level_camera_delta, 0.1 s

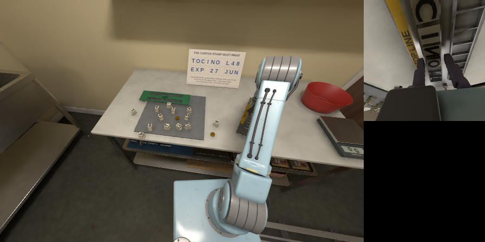R 439 602 560, 0 100 1, 86 0 -51, 37. Base. Camera 1451, 0 78 63, 100 0 0

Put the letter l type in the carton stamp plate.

R493474498500493500496 B500500500
